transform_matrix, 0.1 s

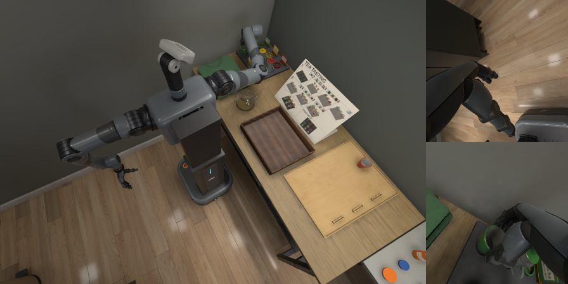R 502 -684 926, -3 0 -100, 98 -19 -3, 51, tips 17 11 124, 26 78 125, 6 77 125, -13 42 57. L 97 473 683, -15 -50 -85, 44 -80 40, 96, tips 17 13 122, 29 -106 123, 6 -107 125, -18 -107 121. Base. Camera -501 115 2000, 38 -17 -91, -49 -87 -4
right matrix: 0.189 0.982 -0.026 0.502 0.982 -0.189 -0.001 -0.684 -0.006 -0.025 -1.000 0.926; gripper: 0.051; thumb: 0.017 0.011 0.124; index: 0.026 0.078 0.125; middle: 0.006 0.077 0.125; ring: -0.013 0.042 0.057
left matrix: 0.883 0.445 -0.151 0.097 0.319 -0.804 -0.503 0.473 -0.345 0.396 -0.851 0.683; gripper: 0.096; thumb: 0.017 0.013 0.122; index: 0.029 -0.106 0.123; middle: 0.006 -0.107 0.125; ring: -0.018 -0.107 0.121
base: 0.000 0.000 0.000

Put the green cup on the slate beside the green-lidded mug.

right matrix: 0.190 0.981 -0.024 0.502 0.982 -0.190 -0.003 -0.685 -0.008 -0.023 -1.000 0.923; gripper: 0.036; thumb: 0.018 0.028 0.122; index: 0.025 0.070 0.124; middle: 0.006 0.068 0.122; ring: -0.013 0.041 0.057
left matrix: 0.883 0.445 -0.151 0.097 0.319 -0.803 -0.503 0.473 -0.345 0.396 -0.851 0.683
